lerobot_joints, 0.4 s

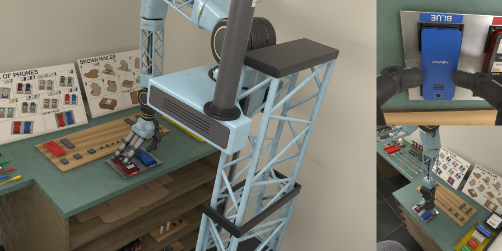R joints 13 77 -1 110 -26 -7 -76, 531 -105 39, 0 4 -100, 3 100 4, 36, tips 0 -32 158, 30 121 160, 0 27 160, -30 121 160. Torso joints 848. Camera -553 894 1022, 57 -67 -49, -70 -70 13
{"j1.pos": 12.9, "j2.pos": 77.0, "j3.pos": -0.8, "j4.pos": 109.8, "j5.pos": -25.6, "j6.pos": -7.1, "j7.pos": -76.1, "grip.pos": 23, "thumb_x.pos": 0.0, "thumb_y.pos": -32.0, "thumb_z.pos": 157.9, "index_x.pos": 30.3, "index_y.pos": 121.0, "index_z.pos": 160.4, "middle_x.pos": 0.0, "middle_y.pos": 27.0, "middle_z.pos": 159.9, "ring_x.pos": -30.3, "ring_y.pos": 121.4, "ring_z.pos": 160.0, "t1.pos": 847.8}

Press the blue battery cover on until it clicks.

{"j1.pos": 9.2, "j2.pos": 77.3, "j3.pos": -3.0, "j4.pos": 109.7, "j5.pos": -23.5, "j6.pos": -7.2, "j7.pos": -74.8, "grip.pos": 15, "thumb_x.pos": 0.0, "thumb_y.pos": -25.3, "thumb_z.pos": 157.9, "index_x.pos": 30.3, "index_y.pos": 124.5, "index_z.pos": 156.9, "middle_x.pos": 0.0, "middle_y.pos": 20.6, "middle_z.pos": 160.2, "ring_x.pos": -30.3, "ring_y.pos": 124.8, "ring_z.pos": 156.7, "t1.pos": 847.7}
